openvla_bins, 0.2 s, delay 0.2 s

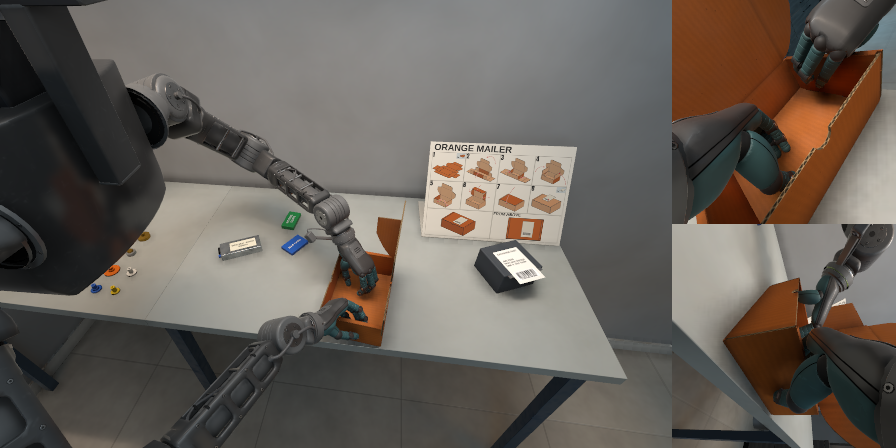R 46 253 801, 69 57 44, 25 -76 60, 3, tips 14 33 124, 24 50 125, 5 53 124, -13 56 123. L 52 173 925, -2 79 62, -74 -43 52, 28, tips 15 -25 124, 21 -69 125, 4 -68 125, -12 -69 122. Base. Camera 1607, -2 -75 -66

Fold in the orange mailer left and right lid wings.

128 132 132 125 133 123 0 128 128 128 128 127 128 128 128 128 128 130 128 128 128 128 128 128 128 76 128 128 128 128 128 128 128 128 128 128 128 128 128 128 128
